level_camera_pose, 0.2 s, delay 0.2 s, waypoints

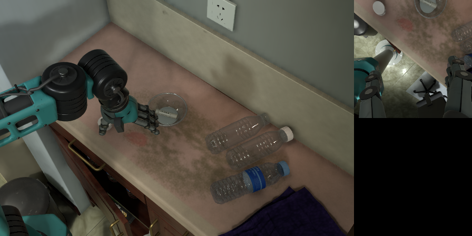R -131 847 548, 10 99 12, 99 -11 8, 106, tips 0 -64 122, 19 62 123, 0 62 123, -19 62 123. Camera 2071, -2 83 56, 100 2 0
R467712387510599512599489508106t500500500i500500500m500500500r500500500

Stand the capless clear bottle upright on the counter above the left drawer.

R469712387511599512599489504100t500507500i500493500m500493500r500493500
